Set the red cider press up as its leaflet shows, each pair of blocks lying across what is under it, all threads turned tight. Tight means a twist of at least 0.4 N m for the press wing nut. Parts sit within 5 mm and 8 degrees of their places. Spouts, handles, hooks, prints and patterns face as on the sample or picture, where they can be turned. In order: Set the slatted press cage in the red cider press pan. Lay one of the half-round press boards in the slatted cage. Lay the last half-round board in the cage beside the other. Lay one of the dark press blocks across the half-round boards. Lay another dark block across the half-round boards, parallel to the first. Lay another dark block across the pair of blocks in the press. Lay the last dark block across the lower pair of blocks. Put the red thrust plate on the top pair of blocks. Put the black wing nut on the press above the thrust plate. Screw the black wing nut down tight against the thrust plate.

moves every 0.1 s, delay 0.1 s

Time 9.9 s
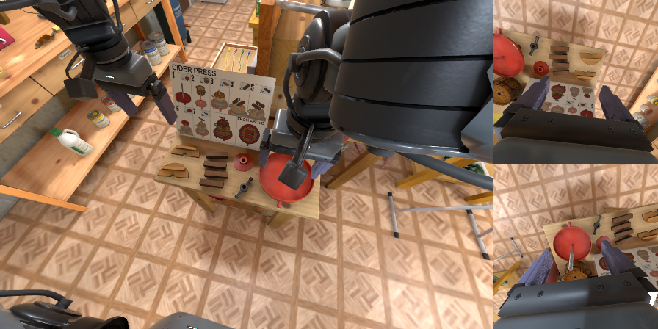C563 R522582287500600500403500522094e564492218 L444578318500600500403500523094e399505256

hold
B503496500
B511485500
B520472500
B525463500
B526463500
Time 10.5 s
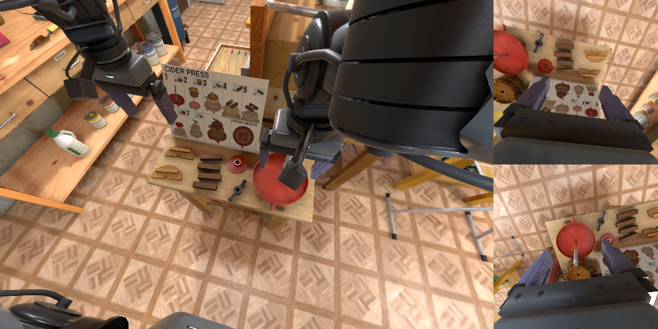C563 R522582287500600500403500522094e562492217 L444578318500600500403500523094e396505255

B522469500
B513482500
hold
hold
hold
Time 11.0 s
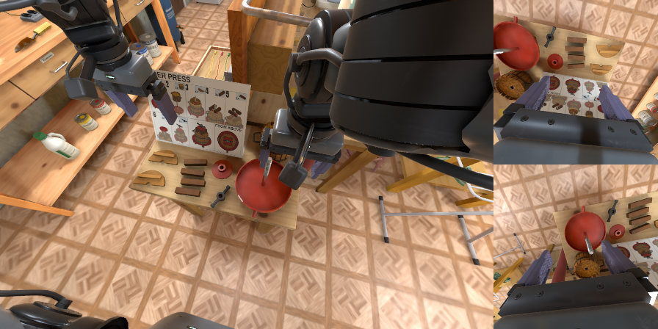C563 R522582287500600500403500522094e564492218 L444578318500600500403500523094e399505257

hold
hold
hold
L499500500
L496498500
L489496501501500499500
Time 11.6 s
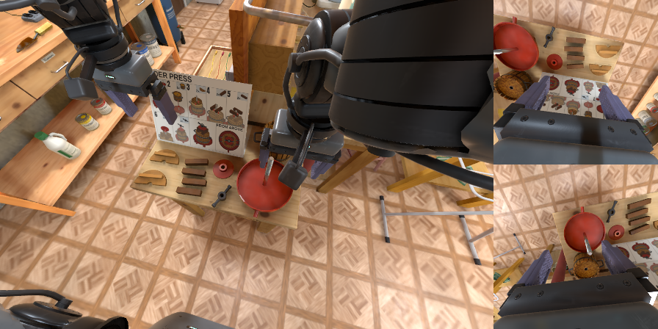C563 R522582287500600500403500522094e564492218 L444578318500600500403500523094e399505256

L480493502503500497500
L472492501503500496500e479502482
L466491500503501495500e476503477
L461492498504502494500e472507474
L458494496505503493500e468512472
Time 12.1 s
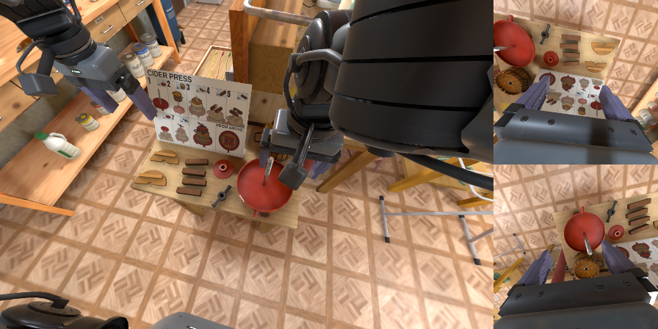C563 R522582287500600500403500522094e564492218 L432575319506600504403505523094e390506249

L458498494505503492500e466516472
L460502492505504492500e466521473
L465507491505506491500e467525475
L471511490505508490500e469528477
L477514491505509490500e472530481
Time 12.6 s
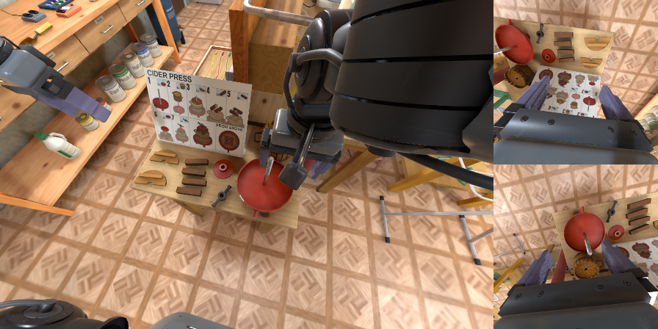C563 R522582287500600500403500522094e564492218 L410575315523597513407518532094e371517234

L484517493505509490500e476532486
L491518495505510491500
L496517496505510492500
L500515497504509493500
L503513497503508495500
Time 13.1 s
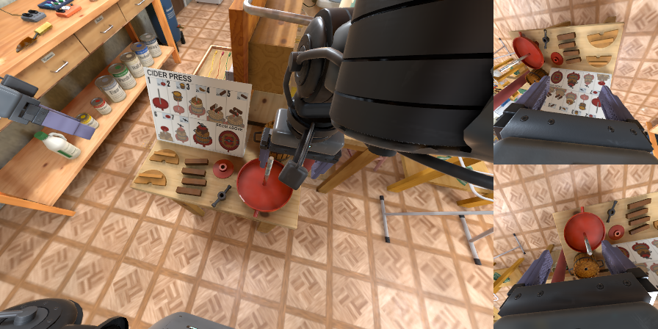C563 R522582287500600500403500522094e564492217 L402583311543589516419530550094e358534226

L503510498503507496500
L503506499502504497500e494514501
L502503500501502498500
hold
hold
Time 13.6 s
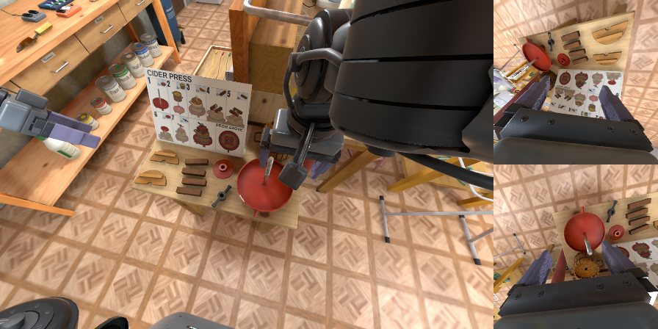C563 R522582287500600500403500522094e564492218 L404588310551585515427533560094e355542226

hold
L500500500
L501501500500501500500
L502503500501502499500
L503505500502504498500
L505507499503505497500e496513502
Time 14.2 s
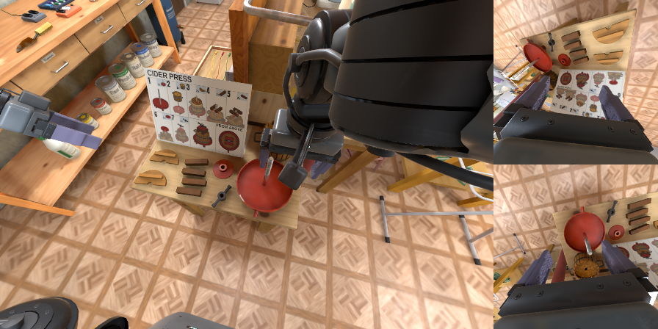C563 R522582287500600500403500522094e564492218 L404589310552584515429533562094e354543226

L507508499503506496500e495517503
L510509500504508495500e496517505
L512511500504510495500e495520506
L516511500505512495500e496521509
L520512501507513494500e497523510
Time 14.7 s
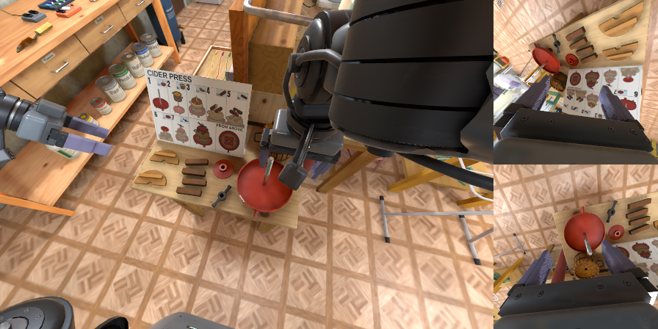C563 R522582287500600500403500522094e564492218 L409594310561578512442533575094e352552228

L524512501508514494500e498524512
L529511500508516494500e500524517
L533510500509518494500e502522520
L537508500510520494500e504520524
L540506498511521494500
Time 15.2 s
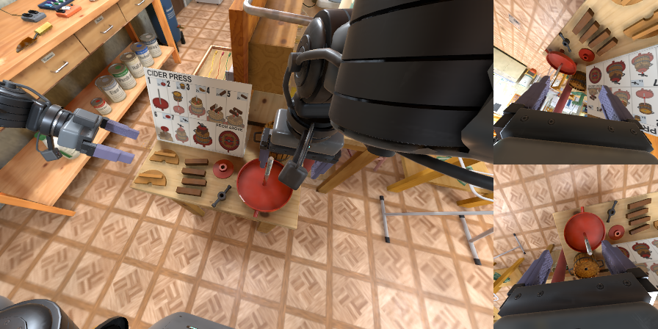C563 R522582287500600500403500522094e564492218 L425600311572570503472525593094e351564236

L542505497512522495500e508517527
L544503495514524495500e510513530
L545501493514525496500e512507533
L544500491514525497500e516502533
L543499489515525498500e517497533
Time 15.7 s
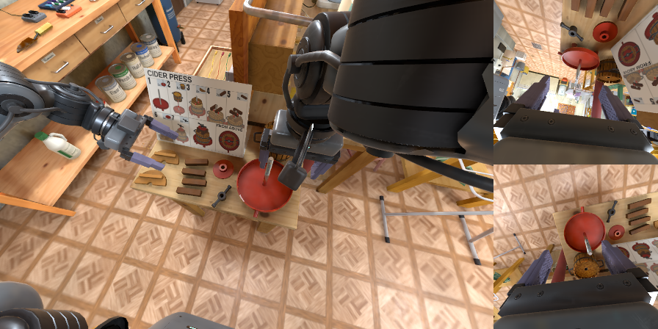C563 R522582287500600500403500522094e564492218 L449602308575565486518501598094e356572252

L540499488516525499500e519492531
L537500486516525500500e520487529
L533500485516525501500e521482527
L528500486515524503500e522478526
L523502487515523504500e522475522
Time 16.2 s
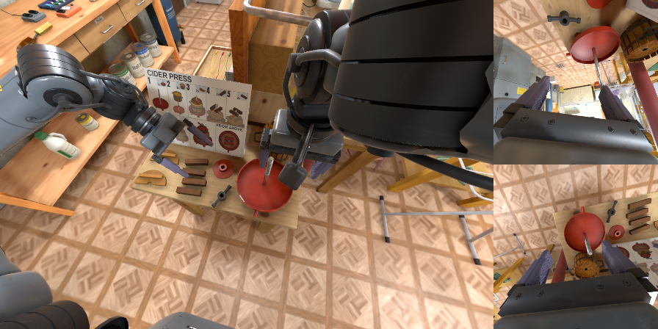C563 R522582287500600500403500522094e564492218 L469602301564571472561474575094e367567269

L518503488514522504500e521472517
L513503489514521505500e520471513
L509503492513520505500e520470510
L505504494512518506500e519471507
L502503495511516506500e518470503
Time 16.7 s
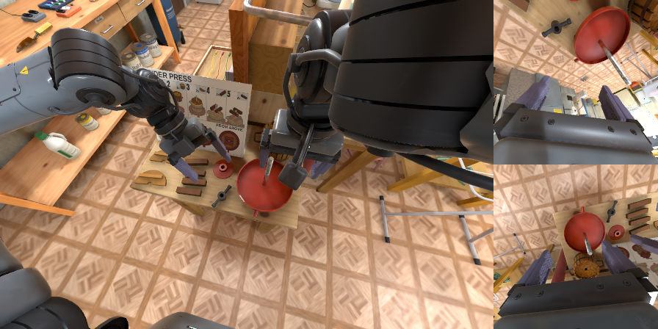C563 R522582287500600500403500522094e564492218 L477604295545584470587467536094e379551279

L499503497510514506500e516472500
L497502499509513506500e515474499
L496502500508511506500e513477498
L495501501507509505500e511480497
L495501501505507505500e509483496
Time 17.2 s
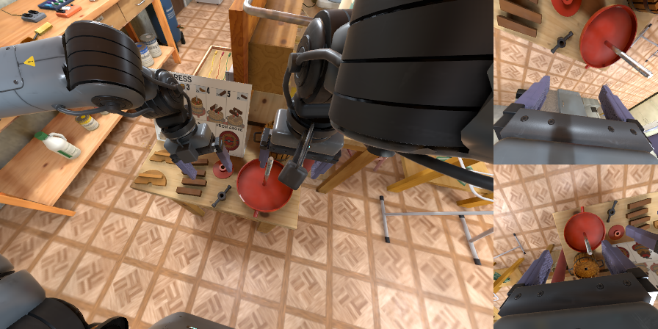C563 R522582287500600500403500522094e564492218 L476605294528593476596474508094e387537279

L495501502504506504500e508486497
L496500501503505503500e505490497
L498500501502503502500e503493498
L499500500
hold
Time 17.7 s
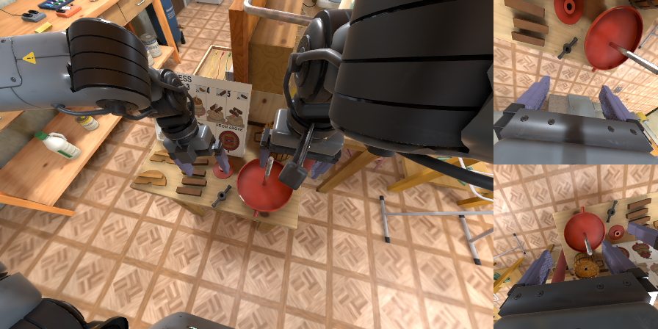C563 R522582287500600500403500522094e564492218 L474605295520596480598479498094e391530277

L500500500
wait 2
R501502503499505500460e505503508 L502501503502500500460
R503505506498512501460 L504503506503500501460
R505509511497522502460e511511521 L508505511505499502460
R507513515496530502500 L511507516507499502500
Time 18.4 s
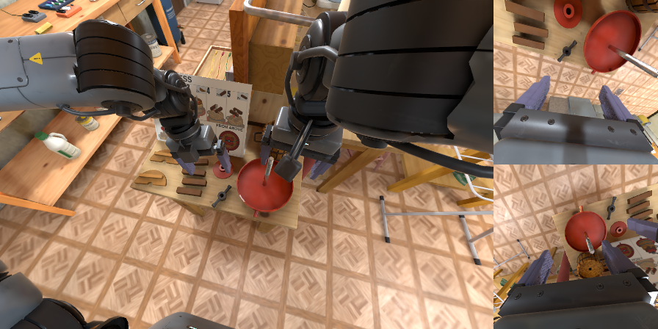C563 R522583288499600498406500535094e566494221 L475606297519597483598480497094e392529278

R508515518495535503500 L512508519509499502500
R509515519495538504460e522521529 L513508520509499502460
R509516520496540505460e529526529 L514508520509499502462
R509517521497540505471 L514508521509499502500
R508517522498539506500 L514509520510500502500
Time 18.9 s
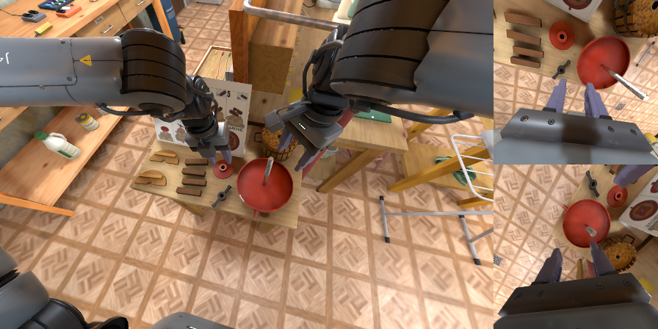C563 R527592299488599493451500587047e576504236 L482611307515599499599485496029e402527282

R508516522499539506500 L514509520510500502500
R509516523499540506500 L514508520509499502500
R509516523500540507500 L514508521509499502500
R510517525502539507500 L514509522510499502500e524497505
R511518527503540506500 L516509523510499502500
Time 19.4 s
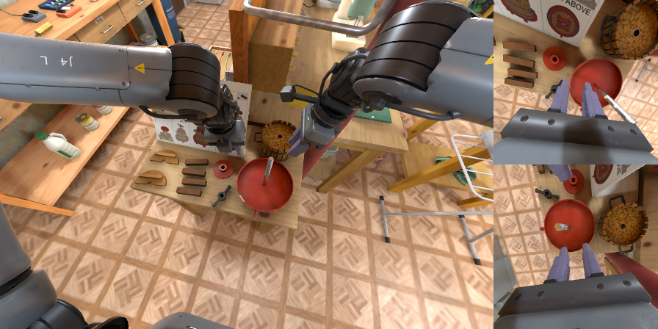C563 R531601311475597506524501597028e591518244 L490615319510598517599490495027e413527286

R512519529504540505500 L517509525509499503500
R514521531504540505500 L518511527509499503500
R518524535505539504500 L522512529510499502500
R519527539506538503500e498519514 L524514532509499502500
R521529541506535503500e492519517 L525515534508499502500
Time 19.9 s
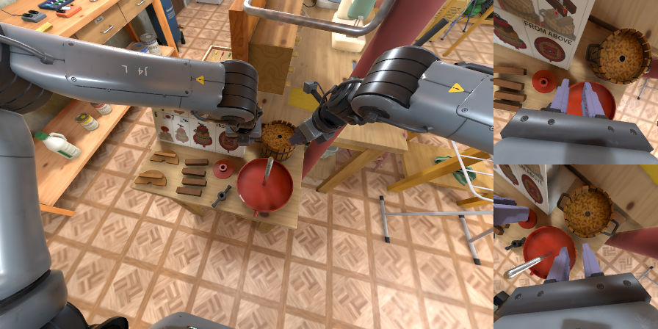C563 R540613329480593531584500554028e598530249 L501622334505594533600496496027e429528290

R521529541505530502500 L526514535508500501500
R521528539505526501500 L525513534507500501500e535514503
R519526535504523500500 L523513531505500501500e534514502
R514520526503517499500 L518510523504500501500
R509513518502511499500 L512507515503500500500
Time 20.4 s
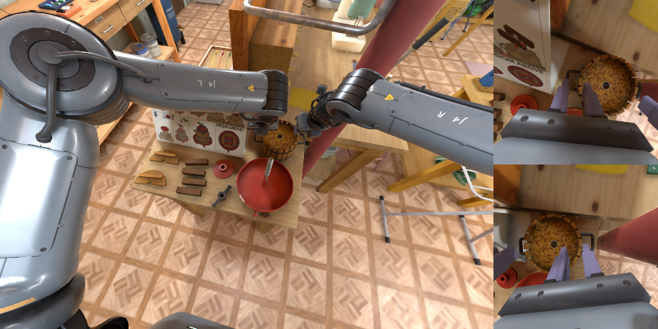C563 R550628350497590544600500505028e592542259 L514629352502590544600500496027e449536293

R505508510502506500500 L506504508502500500500
R502503505501503500500 L502501504
L501500502
hold
R500500500
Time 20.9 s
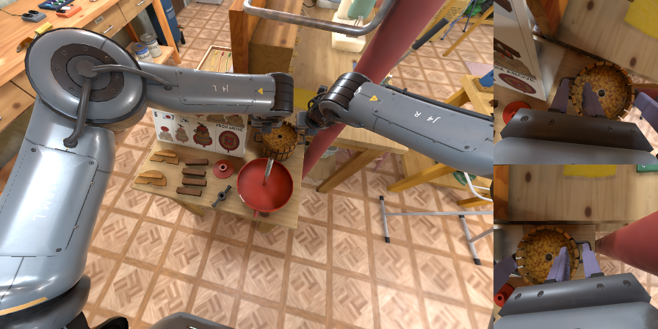C563 R552631354502589546600500496028e589545262 L516631355502589546600500496027e454539293

hold
hold
R499506499 L500506498
R498512498 L500512497500499500500
R498517498 L499517498
R499518500501499500500 L499518499
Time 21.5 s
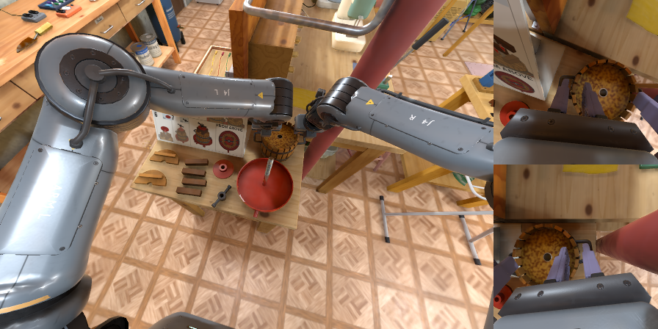C563 R552634353502589546600500496028e589546263 L516634355501589546600500497027e454541293

R500517500 L500517499
R500513500 L501514499
R500507500 L500507500
R500503500
hold
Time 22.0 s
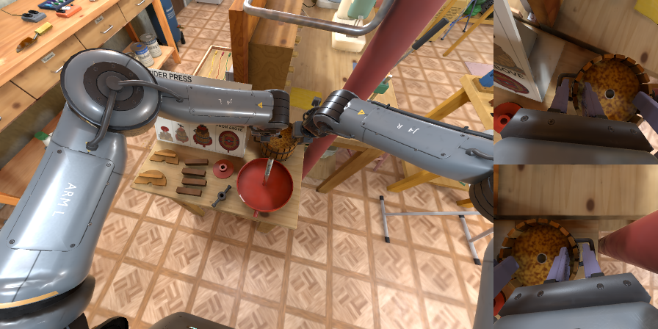C563 R552641353501588547600500497028e589551264 L516641354501589546600500497027e455545295

L500500500
R500499500500500500473 L500500500500500500473
hold
hold
hold
hold
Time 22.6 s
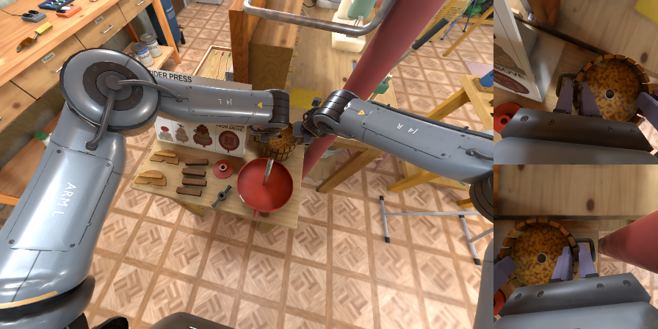C563 R551641353501589547600500497011e589551264 L516641354501589546600500497010e455545295

hold
hold
R501495500500499500500 L500496501
R501490500 L500490501500502500500
R501480500500500500500 L500480502
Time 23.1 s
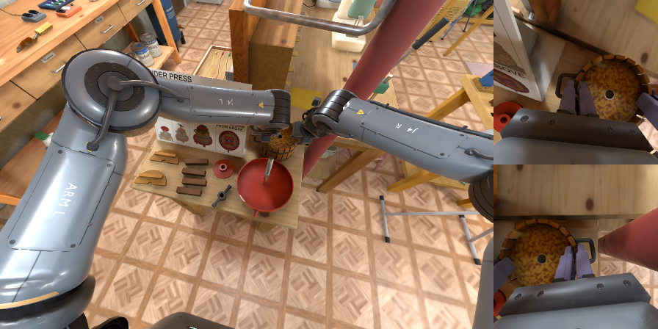C563 R552640353502589546600500496010e589550264 L516640354501589546600500498010e456545295

R501472502 L500472504501503500500
R500469501501500500500 L500469504
R500469500501500500500 L499469503501503500500
R500467498501501500500 L499469501501503500500e492480493
R499466497 L498467500501503500500e492479492
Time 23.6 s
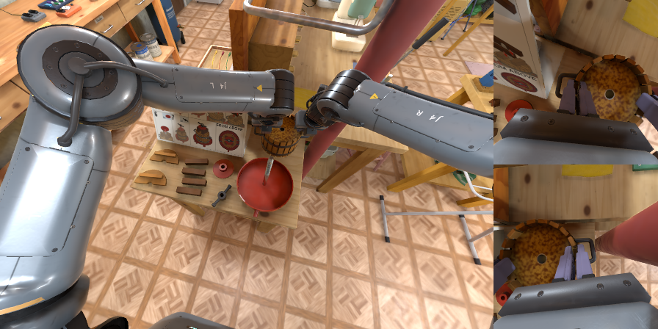C563 R551627352504589546600500493010e589544262 L516627354502589546600500495010e453539293

R498465493501501501500e501479490 L497465496501504500500e489479492
R496463488500502501500 L496463492501504500500e486478491
R495458483500502500500 L494458487501505500500e482474488
R493454479501503500500 L493454485501506500500e479472486
R493453477501503501500 L493453483501506500500e479473485
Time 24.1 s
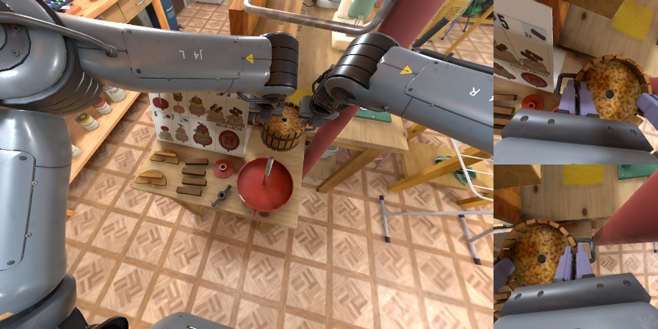C563 R549608345506589546599500487010e588533257 L514608349505589546599500490010e447527288

R492452477500503500500 L493453482501506500500e479474484
R492453476500503500500 L492453482501506500500e479476483
R491454475501503501500e496472478 L491454480501506500500e479477482
R489459469501503501500e495469473 L490459475501506500500e477479481
R488465463501503500500e493467469 L489466469501506499500e473482481
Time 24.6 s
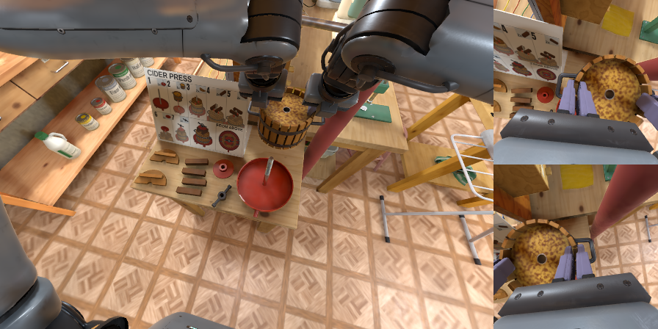C563 R544585331510589545598500479010e587519247 L510585338508589545598501481010e437514279

R485476458500503500500e496472470 L486477464500506499500e471486483
R484485456500502501500e497475469 L485485461500505500500e471489485
R485492459501501501500e499481474 L486492462500504500500e474493488
R488496464501501500500e502489481 L488497467500504500500e478495490
R490497473e503494488 L491498476500504500500e483497493
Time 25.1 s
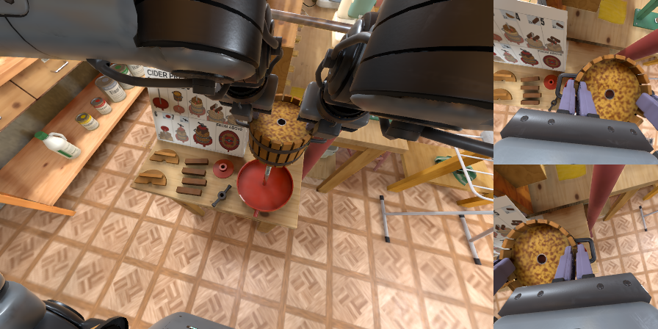C563 R537576309513589544596500472010e584505232 L502576318512589545597500475010e424507271

R493497481500500500500e502496491 L493498483e488498495
R496497489e502498494 L496498490e492499497
R498497495e503499496 L498498495e495499498
R499497498e503499497 Le497499499
Re503500497 L500498500
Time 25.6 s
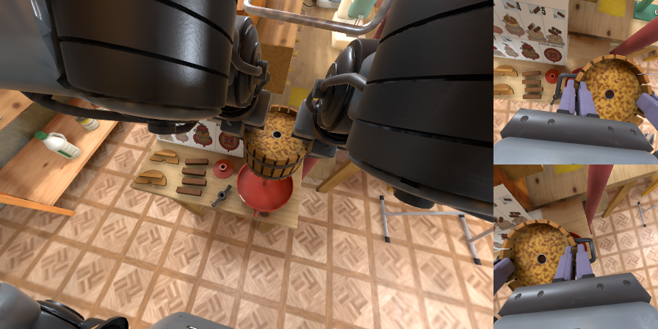C563 R534576301514589544595500470010e584503229 L500576311512589544596500473010e419506268

L500498500
hold
hold
hold
R501502500501499500500 L501502500501502500500
R501506500502499501500 L501506500
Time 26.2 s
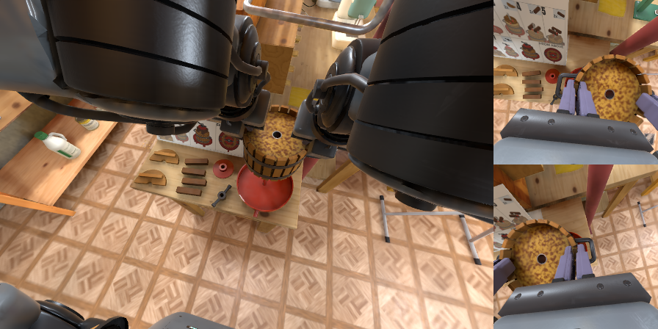C563 R534576301514589544595500470010e584503229 L500576311512589544596500473010e419506268

R501509500 L501509500
R501510501 L501511500
R500512501 L500512500
R500513500 L500513500
R500518500e503504506 L500519500
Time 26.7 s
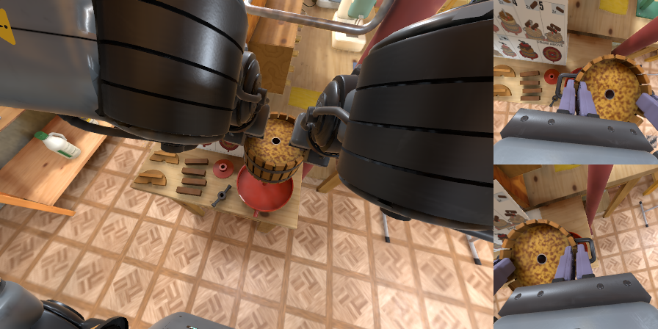C563 R534583301514588545595500470010e586505231 L500583311512588545596501473010e420507271

R500524500e502506509 L500525500
R500532500e502511514 L500533500500501500500e505510512
R500539500e502514518 L500540500e507513514
R500542500500498500500e500516520 L500543500e509516516
R500543500e498517521 L500543500e510518517
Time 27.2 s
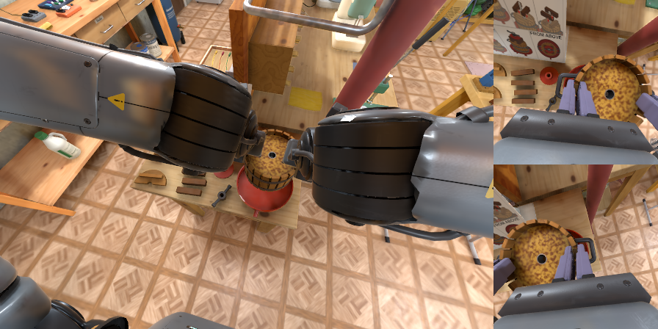C563 R534601301514588545595500470010e585510238 L500601311512588546596501473010e423513277

R500543500e497518521 L500544500e511519518
R500541499e496519521 L500542500500502500500e512519517
R500536499e496518519 L500537500e511518514
R500530500e497515515 L500530500e509515511
R500522500e498512510 L500522500e507512508
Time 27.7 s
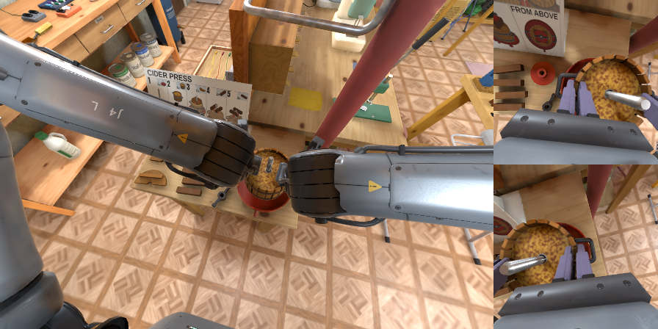C563 R535624301514588545595500470010e583520250 L500624311512588545596500473010e429523286

R500515500e499509507 L500515500e504509506
R500510500500499500500e498506505 L500511500500501500500e503507504
R499507500e497505504 L499508500e502505503
R499503500500500500500e498502502 L499504500e501503501
hold
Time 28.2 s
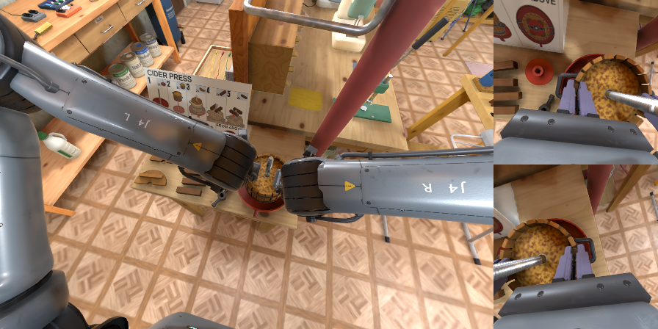C563 R534632301514588544595500470010e581525255 L500632311512588545596500473010e432528290

L500500499500500500500
hold
hold
R500501501500499500516 L501501500500501500516
hold
hold
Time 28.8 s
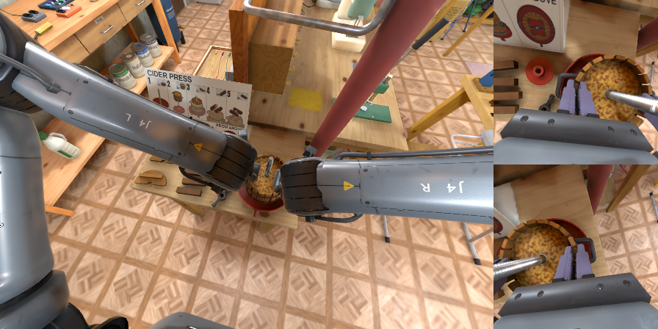C563 R534632301514588544595500470010e580525255 L500632311512588545596501473010e433528290

L500501500
R500501500
hold
hold
hold
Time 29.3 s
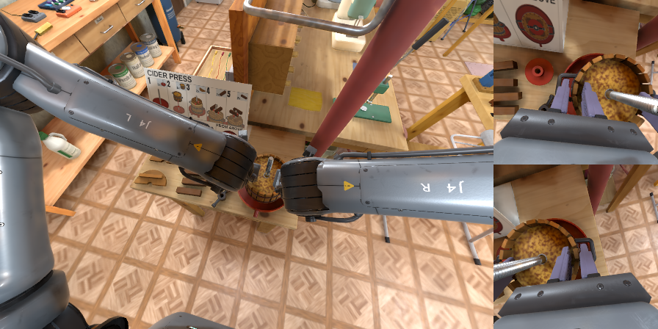C563 R534632301514588545596500470026e580525255 L500632311512588545596501472026e432528290

R500499500 L500499500
R500494500 L500493500
R501487500 L498485501
R508479498499500501500 L490478504500502500500
R517475496497500501500 L479476508499505500500
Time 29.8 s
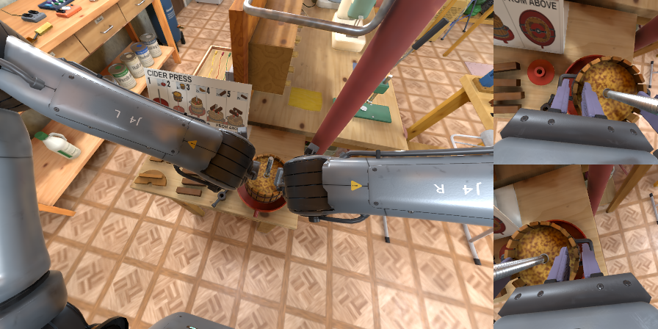C563 R535629301514589544596500471026e581524254 L499628311513588545596501472026e431527289

R531480494494499502500e535492472 L467484512498510500500e445498489
R542489491491499503500e544499468 L457496515497514501500e435508488
R547494489488499503500e545506467 L456506515497516501500e433524491
R548494488487498504500e540508468 L458512513497517502500e437535491
R548494488485498504500e537514472 L460514513497518502500e445539489
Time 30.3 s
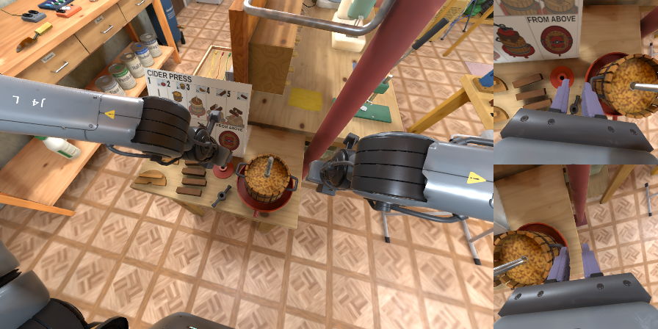C563 R555620297509595530596500472026e601522239 L479624318521590537587500451026e401529283

R547495489485498504500e531518479 L462515513497518502500e453536486
R543495489486498504500 L462516512498518503500e462534486
R539495490487498503500 L462515512498519503500e469530485
R529496493490498502500 L462515512498519503500
R518498496493499501500 L462515513498518503500
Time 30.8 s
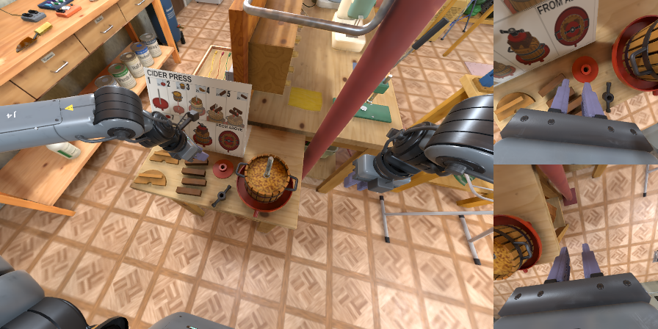C563 R579617291501600505597501476026e616528227 L458632325528593524565500424026e376549275

R510499498 L462515513498518503500e485517490
R505500499 L461516512498518504500
R502500499499500500500 L461516511499518504500
L462515512499518504500e496510498
R500500500 L462515513499518504500e497510500
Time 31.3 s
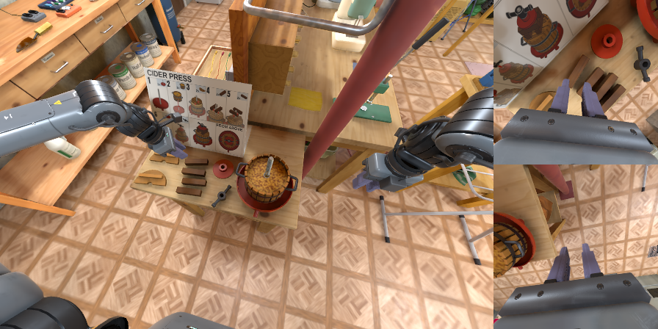C563 R583617290500600500597500477026e617528226 L437641331528595511536500407026e369557270

L462515513499518504500e501505503
L461515513500518504500e504504505
L461515513500518504500e504506506
L463515511500518503500
L467513511500516503500
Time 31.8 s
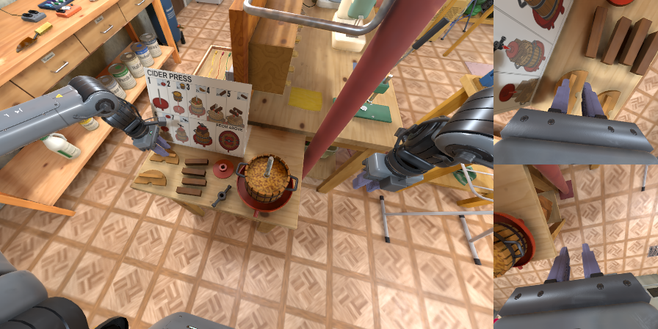C563 R583617290500600500597500477026e617528226 L415650338524597501502500400026e370561272

L474510508500512503500
L483506506500508502500
L491504503500504501500
L496502502501502501500
hold
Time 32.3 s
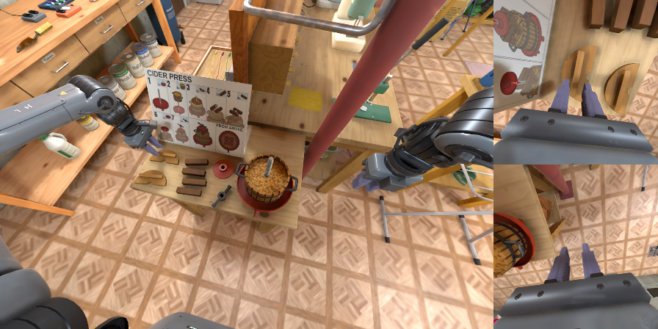C563 R583617290500600500597500477026e617528226 L405654341520598497485500401026e373561275

L499500500
hold
hold
hold
L500503500
L500507500
